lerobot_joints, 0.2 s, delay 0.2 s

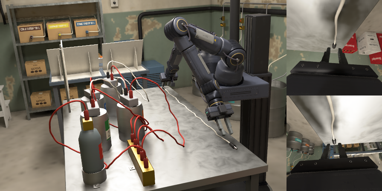R joints -53 89 -56 132 23 0 -93, 319 -320 850, 11 -69 -71, 99 15 0, 25. L joints 3 60 -50 135 -146 34 43, 198 505 850, -11 70 -71, -99 -16 0, 25. Torso joints 580. Base. Camera 655 1707 1447, -8 -95 -31, -99 11 -7
{"right_j1.pos": -53.4, "right_j2.pos": 88.8, "right_j3.pos": -56.0, "right_j4.pos": 131.9, "right_j5.pos": 23.0, "right_j6.pos": -0.3, "right_j7.pos": -92.9, "right_grip.pos": 23, "left_j1.pos": 3.4, "left_j2.pos": 60.5, "left_j3.pos": -50.4, "left_j4.pos": 134.9, "left_j5.pos": -146.0, "left_j6.pos": 33.7, "left_j7.pos": 43.2, "left_grip.pos": 23, "t1.pos": 580.4, "forward.pos": 0.0, "left.pos": 0.0, "turn_left.pos": 0.0}

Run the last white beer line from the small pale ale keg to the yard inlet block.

{"right_j1.pos": -47.2, "right_j2.pos": 90.7, "right_j3.pos": -55.8, "right_j4.pos": 130.3, "right_j5.pos": 21.8, "right_j6.pos": -5.1, "right_j7.pos": -93.1, "right_grip.pos": 23, "left_j1.pos": 10.0, "left_j2.pos": 62.0, "left_j3.pos": -48.8, "left_j4.pos": 131.5, "left_j5.pos": -150.0, "left_j6.pos": 36.7, "left_j7.pos": 43.9, "left_grip.pos": 23, "t1.pos": 580.4, "forward.pos": -0.1, "left.pos": 0.0, "turn_left.pos": 0.0}
